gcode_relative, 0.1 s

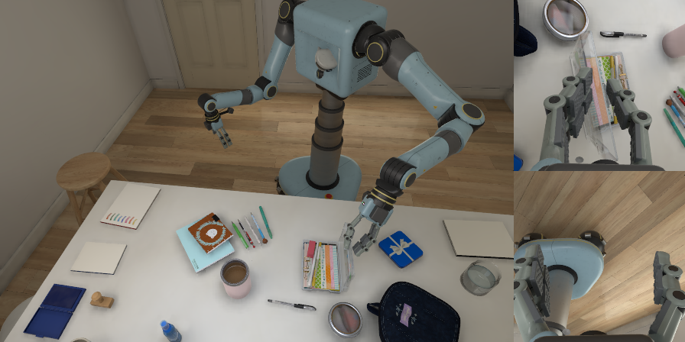R 489 -241 666, -14 0 -99, 0 -100 0, 104. L 551 615 879, 67 11 -73, 51 -78 36, 17. Camera 965 844 1632, -36 -59 -72, -81 58 -7

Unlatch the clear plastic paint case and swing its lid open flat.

T2 G91 G1 X0.4 Y0.0 Z0.0 A0.0 B0.0 C0.0 S37.2
